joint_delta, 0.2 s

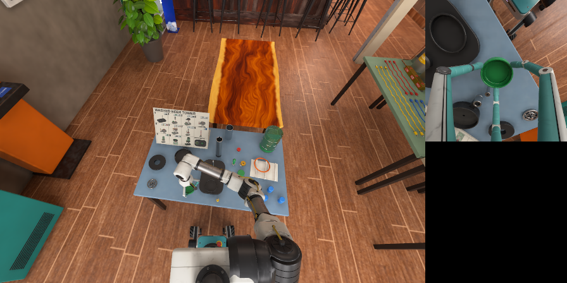R joints 47 3 -68 82 -137 97 141, 412 150 66, 1 0 -100, -27 96 0, 73, tips 0 -41 199, 38 22 199, -38 22 199. Torso joints 406. Base. Camera 57 -3 1217, 53 -1 -85, -2 -100 0

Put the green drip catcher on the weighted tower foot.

R503542509539517510493486t500519497i474484494m525485494
